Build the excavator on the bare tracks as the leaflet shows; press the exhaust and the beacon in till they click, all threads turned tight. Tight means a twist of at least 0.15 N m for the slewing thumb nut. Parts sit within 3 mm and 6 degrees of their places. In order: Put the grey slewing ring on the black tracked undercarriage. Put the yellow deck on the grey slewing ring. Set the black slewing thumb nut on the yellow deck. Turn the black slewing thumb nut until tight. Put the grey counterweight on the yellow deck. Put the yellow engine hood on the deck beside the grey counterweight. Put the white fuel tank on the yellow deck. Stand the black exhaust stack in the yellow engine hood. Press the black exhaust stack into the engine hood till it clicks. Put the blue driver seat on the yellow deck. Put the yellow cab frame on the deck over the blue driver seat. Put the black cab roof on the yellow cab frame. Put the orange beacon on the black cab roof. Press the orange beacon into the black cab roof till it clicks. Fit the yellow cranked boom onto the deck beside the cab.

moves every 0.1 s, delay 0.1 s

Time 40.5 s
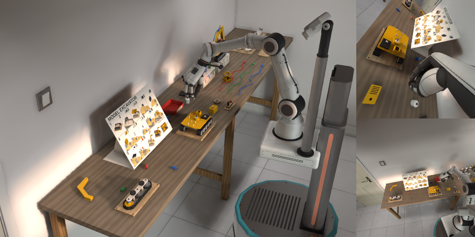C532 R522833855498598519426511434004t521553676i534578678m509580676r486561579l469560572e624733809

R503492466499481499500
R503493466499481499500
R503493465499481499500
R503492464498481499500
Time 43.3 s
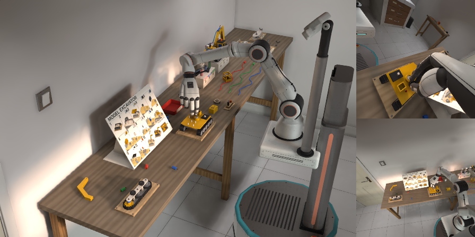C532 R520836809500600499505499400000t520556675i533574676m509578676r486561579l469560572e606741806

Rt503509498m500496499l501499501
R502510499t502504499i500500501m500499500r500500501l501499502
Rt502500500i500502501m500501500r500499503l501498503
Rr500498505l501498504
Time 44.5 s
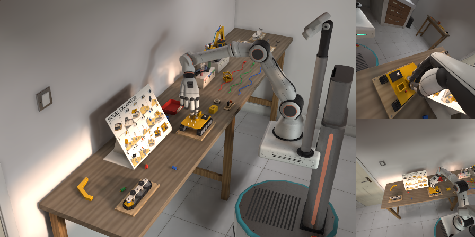C532 R520835808500600499505499400000t522556675i533575677m509579676r486559587l469557579e606741806

Rt501503499i500499500r499500499
R501499500t501504499m500498500l501501499
Rt501505499i499498500m500497500r500500498
R501499501i499498499m500497499r500501498l501501498
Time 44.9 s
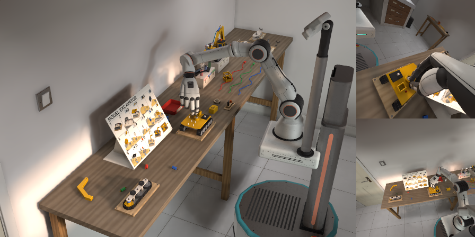C532 R520835808500600499505499400000t522558674i533574677m509578677r486559586l469557578e606741806

Rt500506498i499496498m500496498r500501498
R502499501t500507498m499495498r500501498l500500498
Rt500508497i500496499r500501498l500500498
Rt501509497i499496499m499495498r500501498
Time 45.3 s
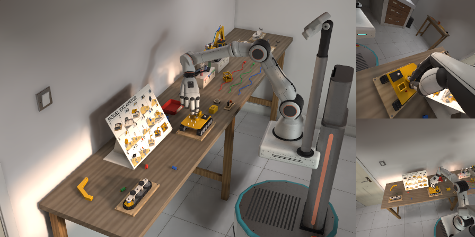C532 R521834809500600499505499400000t522559674i533573676m509577677r486560584l469558576e607741806

Rt501510497i499495499r500501498l500501498
R501500500t501510496i499495498m500494497
R501502498501500500500t501511496i499494498m500493497r499501498
R501504498l501501499
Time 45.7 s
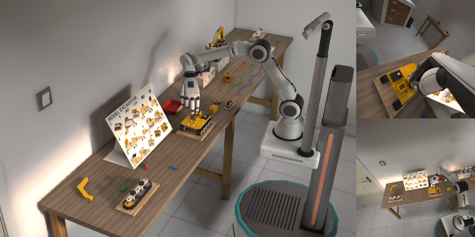C532 R521835809500600500505500400000t522561674i533571676m508577677r486561582l469559574e607741806

R501506499m500492496r500501498
R501510499t502509497i499498499r500500499
R502512499
R502514499t502506499i500499500m499495498
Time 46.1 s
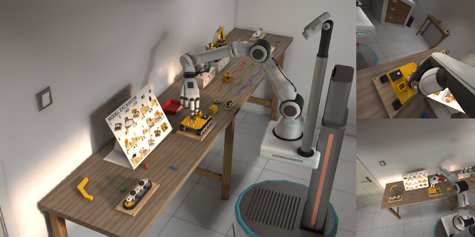C532 R520835809500600501505501400000t521561674i532570676m509577677r486561580l469559573e606741806

Rt501501500i501502501m500498499r500499501l501499501
Rt501499501m500499499r500498504l501498503
Ri500502501r500498505l501498504
Rr500499504l501499504
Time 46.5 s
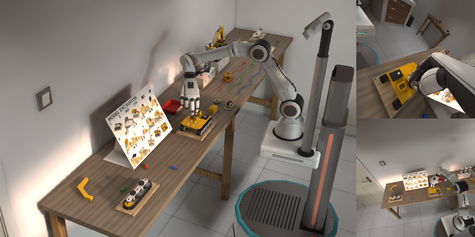C532 R520835809500600501505501400000t521561674i533571676m509578677r486559583l470558575e606741806

R502511498r500499503
R502507498l501500502
R502503499
R502500499r500500501
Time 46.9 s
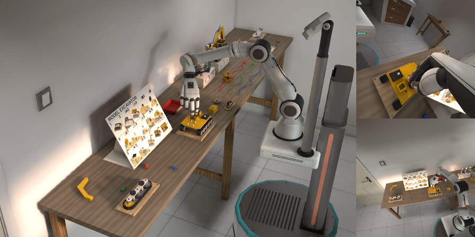C532 R520835808500600501505501400000t521560675i533572677m509578677r486558587l470557578e607741805

R502498499
hold
Rt502503499i500499499m500497499
Rt502504499r500500499
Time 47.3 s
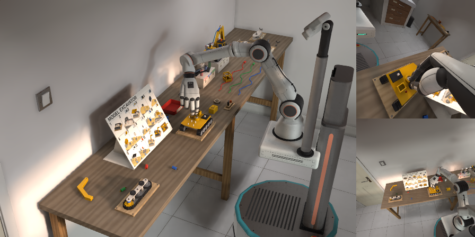C532 R521835808500600500505500400000t521559675i533572677m509578677r486558587l470557579e607741805

Rt502505498i500498499m499496498r500500498l500500499
R501500500t502506498l500500498
R501501500500501500500t502506498i499497499m499495498r500501498
R500504499t502507498i499496499m500495498r500501498l500501498
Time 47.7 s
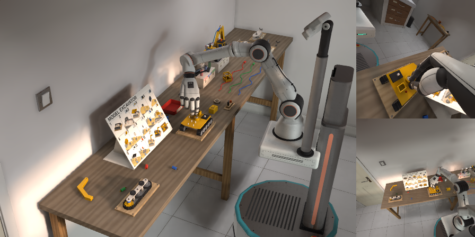C532 R521835808500600500505500400000t521560675i533573677m509577677r486558586l469557578e607740805

R500506499t502508498r499501498
R501509499t502506498i499497499
R502513499t501501500i500499500m500498499l501500500
R502514499499500500500r500500502l501499501
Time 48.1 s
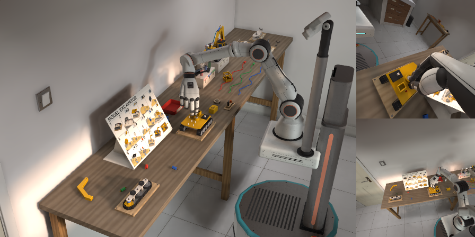C532 R520835808500600501504501400000t521560675i533572677m509577678r485559584l469558576e606740805

Rr500499502l501499502
Rr500499503l501499502
hold
hold
R501510498
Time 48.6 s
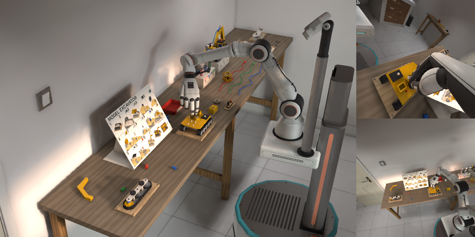C532 R520835809500600501503501400000t521560674i533571677m509577678r486558587l470557578e607740805

R501506498
R502502499
R502499499l501500501
R502498499
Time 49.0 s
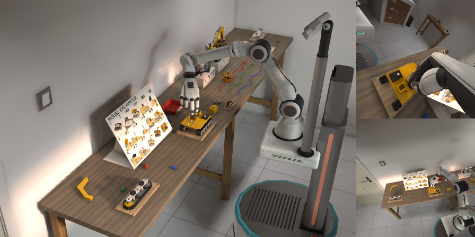C532 R520835808500600501504501400000t521559675i533571677m509577678r486558587l470557578e607741805

hold
Rt502504499i499498499m500497498l500500499
R501500500t502506499m500496498r500500499
Rt502506498i499497499r500501498l500501498
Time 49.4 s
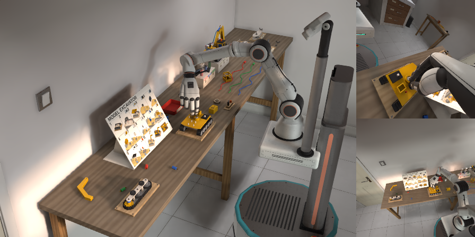C532 R520835808500600500504500400000t521559675i533572677m509577678r486558587l470556579e607740805

R500501499t502507498m499495498r500501498
R500503499t502508497i499496498m499494497r500501498l501501498
R500506499t502509497i499495498m499493497r500501498
R501509499
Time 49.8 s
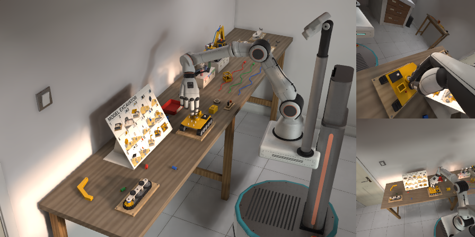C532 R520835808500600500504500400000t520559675i533572677m509577678r486559585l469558577e607741805

R501513499t502505499i500498499m500496498
R501516498t502502500i500499500m500497499r500499501l500500501
R501516498r500499502l500499502
Rr500499502
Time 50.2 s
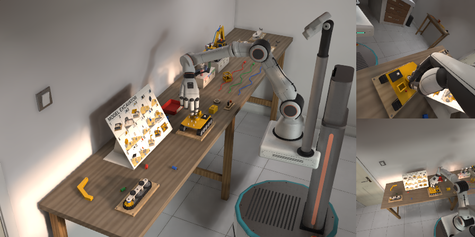C532 R520836808500600501504501400000t520557676i533570677m509576678r486559585l469558577e606741806

hold
hold
R502511499
R502506499r500500501l501500501
R502503499
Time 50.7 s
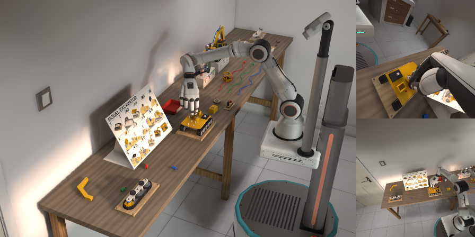C532 R520836808499600501504501400000t519557676i533570677m509576678r486558586l469557578e606741805

R501500499
R501499499
Rt502504499m500497498
hold
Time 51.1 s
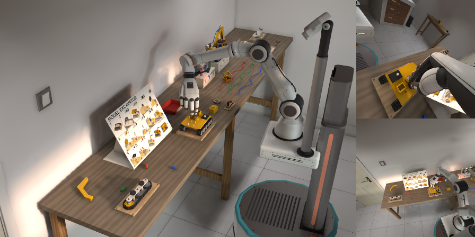C532 R520835808500600500504500400000t520557676i533571677m509577678r486558587l470557579e606741805

hold
Rt501502499m500498499
R502499499t500501500m500500501
R502498499t500499500i500501500m500501500
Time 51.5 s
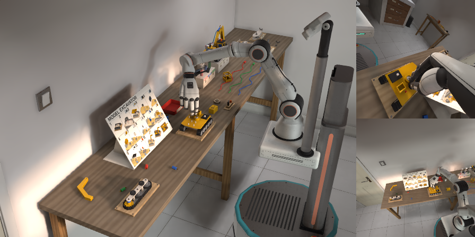C532 R520835808500600500504500400000t520557676i533571677m509577678r486558587l470557579e606741805

R501497500t500498500i500502500m500502500
R501493500t501497500i500503500m500503500
R501488500t501497500i500504500m500503500
R501485501t501491501i500513501m500508500r500500503l500500502
